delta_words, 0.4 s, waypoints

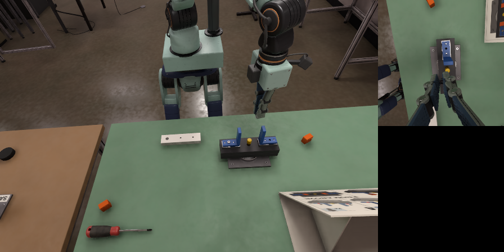R 166 490 446, -1 100 0, 20 0 -98, 9. Base. Camera 705, -8 77 63, 99 10 0

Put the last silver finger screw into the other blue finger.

R right 55 down 63 near 15 ccw 11 close 9 B500500500
